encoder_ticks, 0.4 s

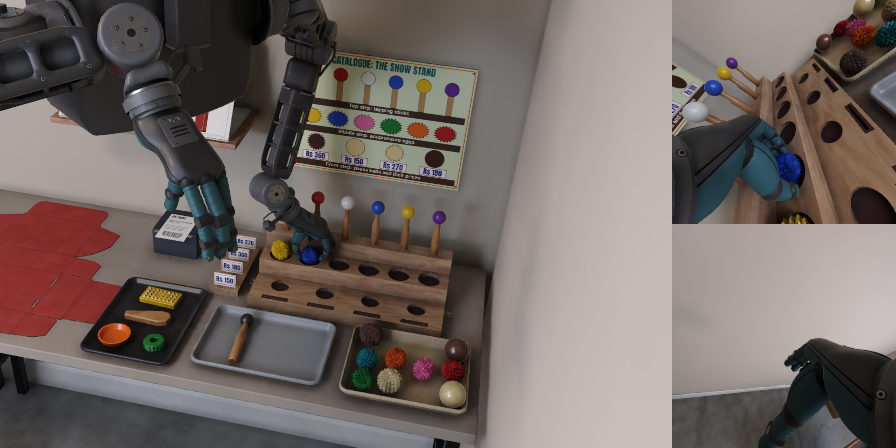R joints 94 68 -76 139 -110 89 -110, 422 -200 668, 0 0 -100, 100 0 0, 96, tips 15 -12 123, 21 106 124, 4 106 125, -13 107 122. L joints -53 47 -38 90 133 61 -38, -64 442 89, -16 14 -98, -64 -77 0, 42, tips 15 -19 125, 22 -75 125, 4 -77 126, -10 -40 66. Torso joints 660. Base. Camera 1091 -641 1170, -60 60 -53, 68 73 7
3117,2817,1188,3634,793,3056,802,96,15,-12,123,21,106,124,4,106,125,-13,107,122,1447,2578,1611,3069,3558,2740,1616,42,15,-19,125,22,-75,125,4,-77,126,-10,-40,66,660,0,0,2048

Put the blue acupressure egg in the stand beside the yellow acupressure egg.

3118,2817,1188,3634,793,3056,801,96,15,-12,123,21,106,124,4,106,125,-13,107,122,1448,2578,1610,3068,3559,2737,1615,48,14,-14,125,22,-77,125,4,-79,126,-10,-40,66,660,0,0,2048
